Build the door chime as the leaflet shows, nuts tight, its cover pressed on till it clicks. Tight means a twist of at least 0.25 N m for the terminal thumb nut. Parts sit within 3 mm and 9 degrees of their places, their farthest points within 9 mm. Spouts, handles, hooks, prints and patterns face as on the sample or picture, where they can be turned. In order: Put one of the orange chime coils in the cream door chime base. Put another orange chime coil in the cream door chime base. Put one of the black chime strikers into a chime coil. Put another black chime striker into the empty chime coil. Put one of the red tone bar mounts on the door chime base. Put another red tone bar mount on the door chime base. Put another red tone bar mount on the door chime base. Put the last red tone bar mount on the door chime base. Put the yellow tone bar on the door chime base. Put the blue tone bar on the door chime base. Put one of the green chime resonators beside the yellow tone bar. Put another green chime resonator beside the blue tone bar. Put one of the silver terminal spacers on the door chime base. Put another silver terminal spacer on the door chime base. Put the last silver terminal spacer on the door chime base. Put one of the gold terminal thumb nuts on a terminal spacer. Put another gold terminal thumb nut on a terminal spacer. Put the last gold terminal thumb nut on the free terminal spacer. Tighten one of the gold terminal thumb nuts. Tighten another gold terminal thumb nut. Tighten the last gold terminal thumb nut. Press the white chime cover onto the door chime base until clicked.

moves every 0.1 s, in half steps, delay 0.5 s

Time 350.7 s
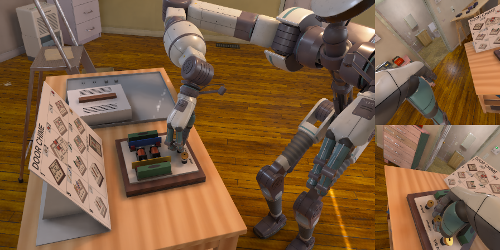C535 R501663457499600501439500420011t517542652i534571654m508575655e491589590 L580606370500600500573500569119t522514652i530370654m506370654e701592351

R498502500504544500500
R498502502504542500500t519535485m500478489
R498502502502542500500e494502449
R498502502502542500500t521535485
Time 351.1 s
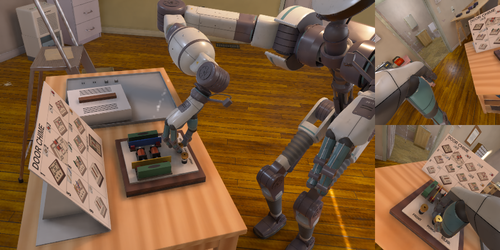C535 R501663457500600500407500463009t514542652i534570653m507575655e487591575 L580606370500600500573500569119t522514652i530370654m506370654e702591352

R498502502502542500500e498484451
R500502500502542500500t524535485m499477488e503456442
R498502500502542500500e507442442 Le504492500
R498500502502542500500t526535485m499476487e511438443
